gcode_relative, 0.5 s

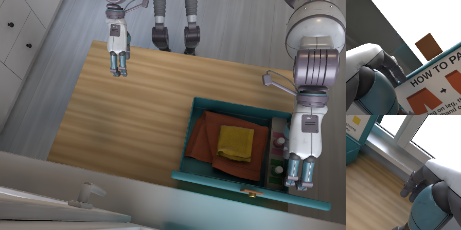R 657 -180 1008, 18 -3 -98, 98 -12 18, 65, tips 21 16 153, 30 101 155, 6 101 155. L 1084 304 1180, 40 3 -92, -91 13 -39, 62, tips 21 -17 153, 30 -99 154, 6 -100 155. Camera 1217 38 1873, -37 -4 -93, 0 100 -4

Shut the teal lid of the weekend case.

T2 G91 G1 X60.8 Y-12.5 Z11.8 A-0.4 B-2.3 C0.8 S62.3
